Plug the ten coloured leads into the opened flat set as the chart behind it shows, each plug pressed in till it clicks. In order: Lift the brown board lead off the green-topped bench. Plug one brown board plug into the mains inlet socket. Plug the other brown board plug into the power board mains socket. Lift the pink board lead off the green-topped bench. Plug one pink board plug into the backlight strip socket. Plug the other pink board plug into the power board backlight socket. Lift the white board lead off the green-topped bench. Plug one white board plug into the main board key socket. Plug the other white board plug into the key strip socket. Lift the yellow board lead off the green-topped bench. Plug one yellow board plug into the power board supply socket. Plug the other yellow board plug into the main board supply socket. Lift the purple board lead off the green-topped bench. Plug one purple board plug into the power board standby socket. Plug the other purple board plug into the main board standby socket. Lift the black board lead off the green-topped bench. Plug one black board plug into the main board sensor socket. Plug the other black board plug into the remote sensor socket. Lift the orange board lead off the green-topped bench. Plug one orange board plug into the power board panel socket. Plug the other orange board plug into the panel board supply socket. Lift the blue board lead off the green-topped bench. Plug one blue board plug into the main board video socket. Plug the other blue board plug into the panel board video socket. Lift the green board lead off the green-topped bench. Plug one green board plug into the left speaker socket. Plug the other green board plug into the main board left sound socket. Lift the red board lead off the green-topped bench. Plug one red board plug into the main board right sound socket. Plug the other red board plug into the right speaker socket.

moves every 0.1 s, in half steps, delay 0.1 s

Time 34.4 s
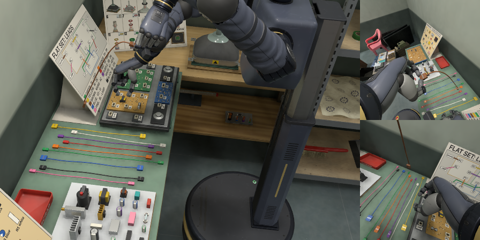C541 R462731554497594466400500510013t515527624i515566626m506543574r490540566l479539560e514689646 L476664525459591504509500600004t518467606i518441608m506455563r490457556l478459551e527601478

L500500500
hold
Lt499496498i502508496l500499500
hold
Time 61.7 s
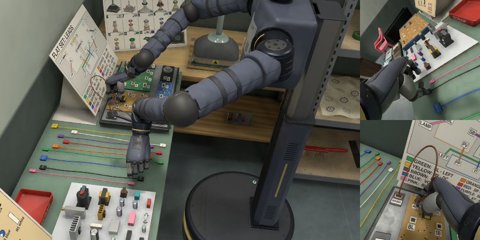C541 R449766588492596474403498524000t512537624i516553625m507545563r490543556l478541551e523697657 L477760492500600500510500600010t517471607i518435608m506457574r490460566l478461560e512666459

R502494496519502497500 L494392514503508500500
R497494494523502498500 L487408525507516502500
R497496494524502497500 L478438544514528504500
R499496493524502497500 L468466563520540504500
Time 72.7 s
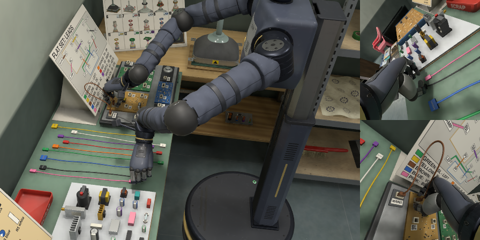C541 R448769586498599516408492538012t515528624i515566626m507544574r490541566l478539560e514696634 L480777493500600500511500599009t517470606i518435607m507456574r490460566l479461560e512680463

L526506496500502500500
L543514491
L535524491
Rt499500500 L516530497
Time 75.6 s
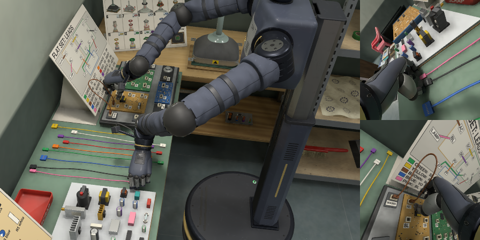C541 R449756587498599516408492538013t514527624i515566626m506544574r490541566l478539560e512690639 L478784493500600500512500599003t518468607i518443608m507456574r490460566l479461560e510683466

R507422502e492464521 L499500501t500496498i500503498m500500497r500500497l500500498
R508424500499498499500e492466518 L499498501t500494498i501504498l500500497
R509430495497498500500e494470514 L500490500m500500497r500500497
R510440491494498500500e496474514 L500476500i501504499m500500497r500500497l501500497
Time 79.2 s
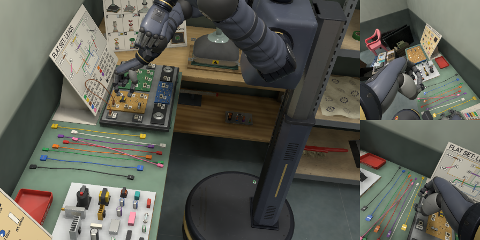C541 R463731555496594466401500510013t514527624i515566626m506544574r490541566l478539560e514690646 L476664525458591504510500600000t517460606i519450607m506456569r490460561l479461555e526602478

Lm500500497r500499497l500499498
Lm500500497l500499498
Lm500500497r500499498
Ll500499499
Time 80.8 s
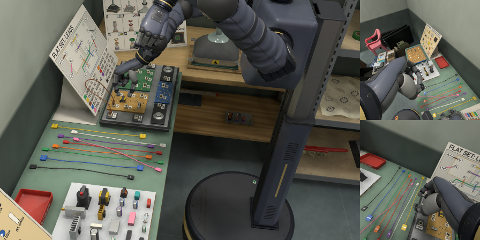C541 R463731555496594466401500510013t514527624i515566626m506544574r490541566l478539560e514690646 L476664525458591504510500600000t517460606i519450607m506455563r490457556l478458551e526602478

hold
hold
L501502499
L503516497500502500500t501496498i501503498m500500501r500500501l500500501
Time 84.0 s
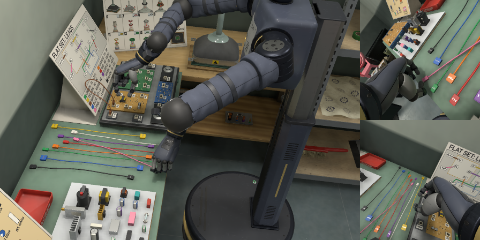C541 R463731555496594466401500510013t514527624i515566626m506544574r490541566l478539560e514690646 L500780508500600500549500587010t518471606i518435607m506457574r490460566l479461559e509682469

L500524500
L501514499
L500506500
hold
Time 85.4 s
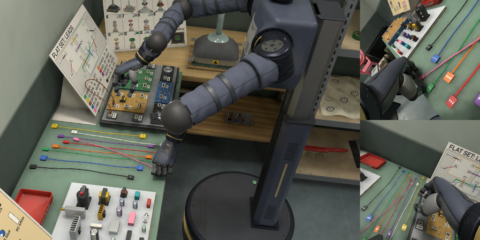C541 R463731555496594466401500510013t514527624i515566626m506544574r490541566l478539560e514690646 L500784508500600500548500588002t517466607i518441608m506457574r490460566l479461559e509685470

Lt501496497i501506497l501500497
Lm500500497r500500497l501499497
Lt500494498i501506498m500500497r500500497l501499498
Lm500500497r500500497l501500498
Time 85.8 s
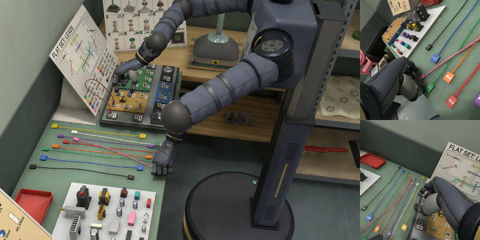C541 R463731555496594466401500510013t514527624i515566626m506544574r490541566l478539560e514690646 L500784508500600500548500588001t518466606i518443607m506456571r490460563l479460556e509685470

L500494500i501506497m500500497r500500497l500500498
L500484500t500494497i501506497m500500497r500500497l500500498
L500464500501498501500
L503440500501494501500m500500497r500499497l500499498
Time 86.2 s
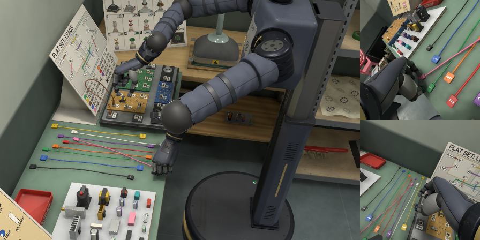C541 R463731555496594466401500510013t514527624i515566626m506544574r490541566l478539560e514690646 L500781508500600500548500588001t518466606i518443608m506456567r490460559l479460554e509683469

L506416500501490504500
L504394499502484509500
L506380500504480510500m500499498r499499499l500499499
L507376499504478510500e509440474
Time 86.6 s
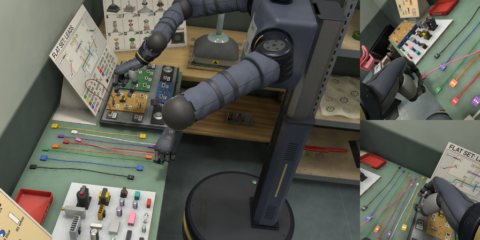C541 R463731555496594466401500510013t514527624i515566626m506544574r490541566l478539560e514690646 L500761508495600502540500592001t518466606i518443608m506456564r490459557l479459552e510672462

L507378499502478509500
L506378500501480510500r500498499e504432486
L504378502502480511500e500404500
L504376502504478510500e504376510
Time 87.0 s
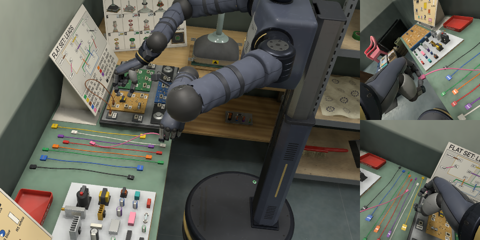C541 R463731554496594466401500510013t514527624i515566626m506544574r490541566l478539560e515690646 L501734508487599503525501597001t518466606i518443608m506455563r490457556l478458551e511656459

L498378504502480509500e513370515
L490382509501484510500e522376518
L476388519502488511500e526390525
L462392529501492513500e527396533
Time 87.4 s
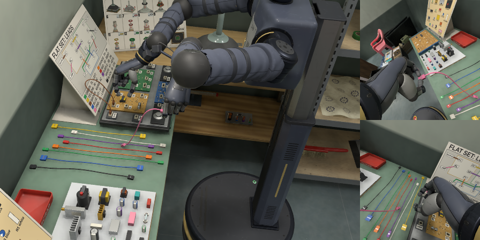C541 R463731555496594466401500510013t514527624i515566626m506544574r490541566l478539560e514690646 L500708509478598503512500599001t518466606i518443608m506455563r490457556l478458551e515629462

L451396536501496513500e525416534
L444400539502500514500e525428534
L443400541502500514500e526430535
L444400539502500514500e525440537
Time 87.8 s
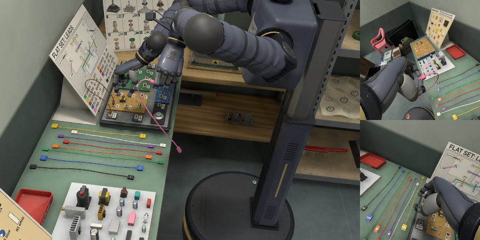C541 R463731555496594466401500510013t514527624i515566626m506544574r490541566l478539560e514690646 L488686517468595503510500600001t518466606i518443608m506455563r490457556l478458551e521612470

L450410534502500514500e529444538
L457428527501500513500e524456532
L469448520500500508500e513474523
L481466512500500506500
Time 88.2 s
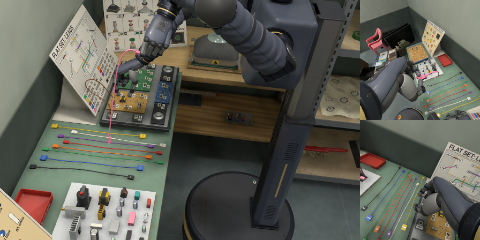C541 R463731555496594466401500510013t514527624i515566626m506544574r490541566l478539560e514690646 L478668524460591504509500600001t518466606i518443608m506455563r490457556l478458551e526603477

L490482507
hold
hold
Lt501494498i502507496
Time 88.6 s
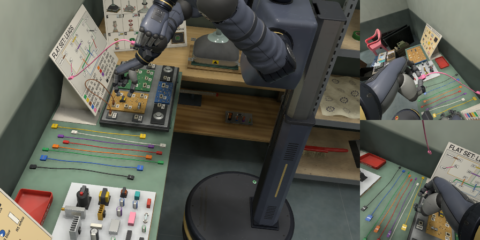C541 R463731554496594466401500510013t514527624i515566626m506544574r490541566l478539560e514690646 L476664525458591504509500600001t518466606i518443608m506455563r490457556l478458551e526602478

hold
hold
hold
hold
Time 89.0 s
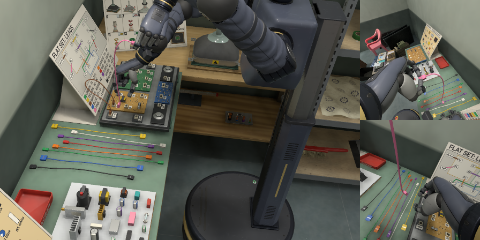C541 R463731555496594466401500510013t514527624i515566626m506544574r490541566l478539560e514690646 L476664525458591504509500600001t518466606i520444608m506455563r490457556l478458551e526602478

hold
hold
hold
hold
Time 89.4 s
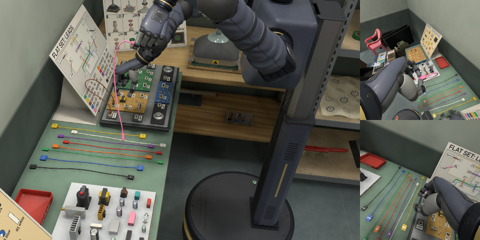C541 R463731555496594466401500510013t514527624i515566626m506544574r490541566l478539560e514690646 L476664525458591504509500600001t518466606i520444608m506455563r490457556l478458551e526602478

hold
hold
hold
hold
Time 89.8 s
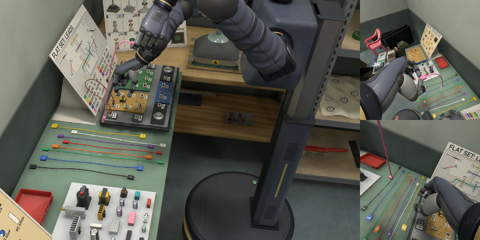C541 R463731555496594466401500510013t514527624i515566626m506544574r490541566l478539560e514690646 L476664525458591504509500600001t518466607i520444608m506455563r490457556l478458551e526602478

hold
hold
hold
hold
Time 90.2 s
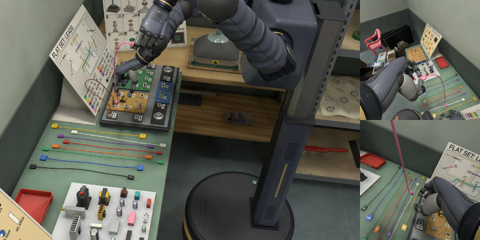C541 R463731555496594466401500510013t514527624i515566626m506544574r490541566l478539560e514690646 L476664525458591504509500600001t518466607i520444608m506455563r490457556l478458551e526602478

hold
hold
hold
hold
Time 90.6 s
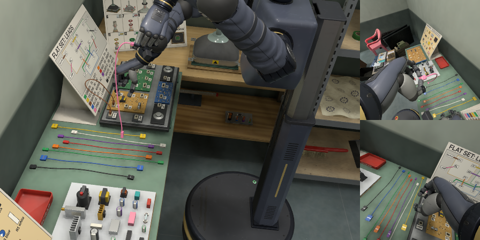C541 R463731555496594466401500510013t514527624i515566626m506544574r490541566l478539560e514690646 L476664525458591504509500600001t518466607i520444608m506455563r490457556l478458551e526602478

hold
hold
hold
hold
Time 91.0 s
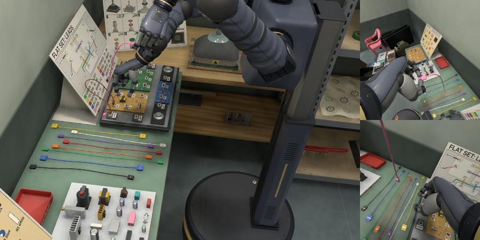C541 R463731555496594466401500510013t514527624i515566626m506544574r490541566l478539560e514690646 L476664525458591504509500600001t518466607i520444608m506455563r490457556l478458551e526602478

hold
hold
hold
hold
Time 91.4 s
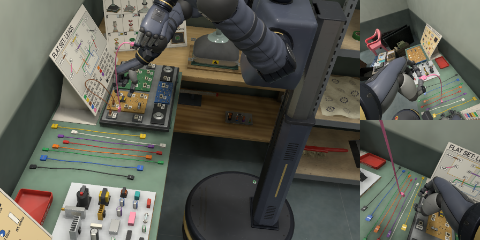C541 R463731555496594466401500510013t514527624i515566626m506544574r490541566l478539560e514690646 L476664525458591504509500600001t518466607i520444608m506455563r490457556l478458551e526602478

hold
Lt502493496i500505497
hold
hold
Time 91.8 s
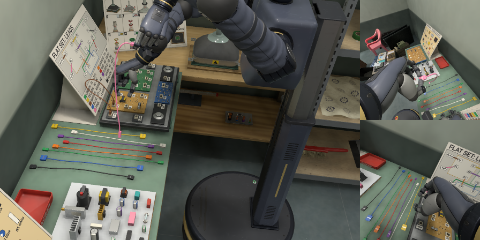C541 R463731555496594466401500510013t514527624i515566626m506544574r490541566l478539560e514690646 L476664525458591504509500600001t519466607i519444608m506455563r490457556l478458551e526602478

hold
hold
hold
hold
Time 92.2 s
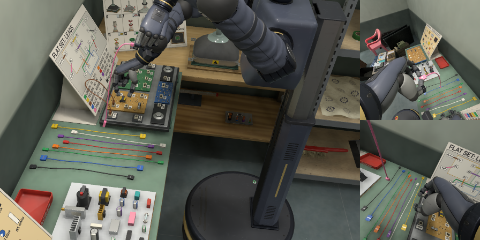C541 R463731555496594466401500510013t514527624i515566626m506544574r490541566l478539560e514690646 L476664525458591504509500600001t519466607i519444608m506455563r490457556l478458551e526602478

hold
hold
hold
hold
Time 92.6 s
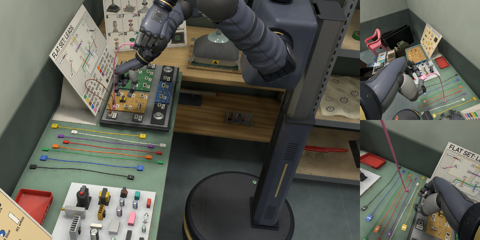C541 R463731555496594466401500510013t514527624i515566626m506544574r490541566l478539560e514690646 L476664525458591504509500600001t519466607i519444608m506455563r490457556l478458551e526602478

hold
hold
hold
hold
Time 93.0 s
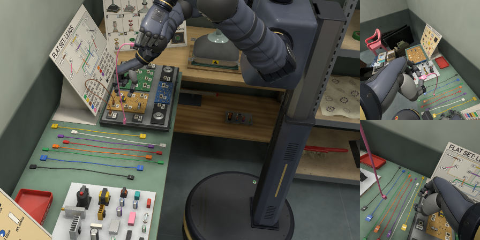C541 R463731555496594466401500510013t514527624i515566626m506544574r490541566l478539560e514690646 L476664525458591504509500600001t519466607i519444608m506455563r490457556l478458551e526602478

hold
hold
hold
hold
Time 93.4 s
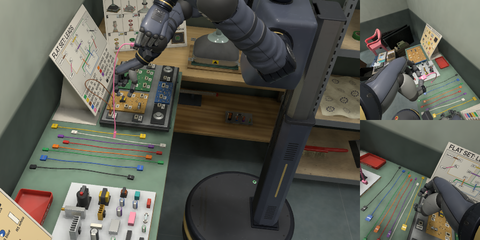C541 R463731555496594466401500510013t514527624i515566626m506544574r490541566l478539560e514690646 L476664525458591504509500600001t519466607i519444608m506455563r490457556l478458551e526602478

hold
hold
hold
hold
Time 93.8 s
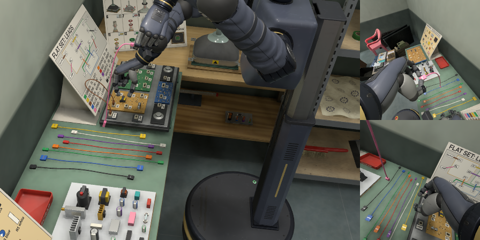C541 R463731555496594466401500510013t514527624i515566626m506544574r490541566l478539560e514690646 L476664525458591504509500600001t519466607i519444608m506455563r490457556l478458551e526602478

hold
hold
hold
hold
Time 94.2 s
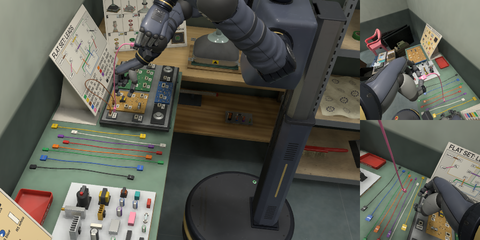C541 R463731555496594466401500510013t514527624i515566626m506544574r490541566l478539560e514690646 L476664525458591504509500600001t519466607i519444608m506455563r490457556l478458551e526602478

Lt500493496
hold
hold
hold
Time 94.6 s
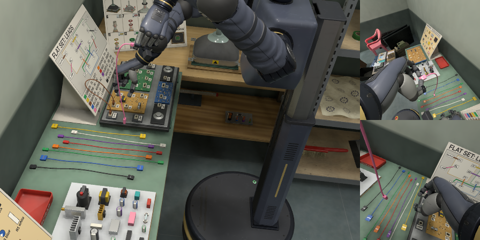C541 R463731555496594466401500510013t514527624i515566626m506544574r490541566l478539560e514690646 L476664525458591504509500600001t519466607i519444608m506455563r490457556l478458551e526602478

hold
hold
hold
hold
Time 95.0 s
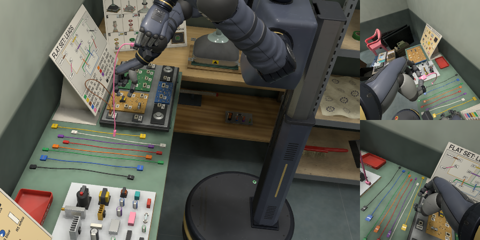C541 R463731555496594466401500510013t514527624i515566626m506544574r490541566l478539560e514690646 L476664525458591504509500600001t519466607i519444608m506455563r490457556l478458551e526602478

hold
hold
Li500505498
hold
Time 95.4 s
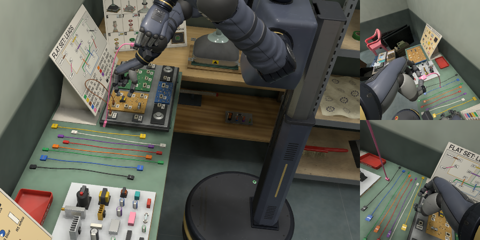C541 R463731555496594466401500510013t514527624i515566626m506544574r490541566l478539560e514690646 L476664525458591504509500600001t519466607i519444608m506455563r490457556l478458551e526602478

hold
hold
hold
hold
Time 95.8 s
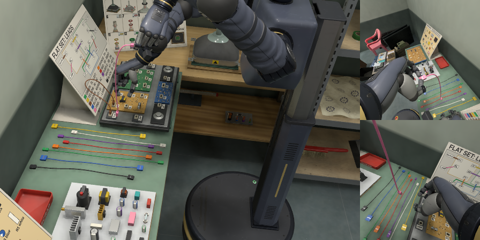C541 R463731555496594466401500510013t514527624i515566626m506544574r490541566l478539560e514690646 L476664525458591504509500600001t519466607i518444608m506455563r490457556l478458551e526602478

hold
hold
hold
hold
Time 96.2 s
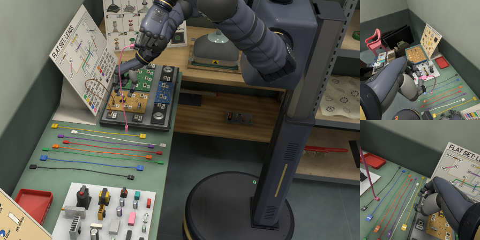C541 R463731555496594466401500510013t514527624i515566626m506544574r490541566l478539560e514690646 L476664525458591504509500600001t519466606i518444608m506455563r490457556l478458551e526602478

hold
hold
hold
hold
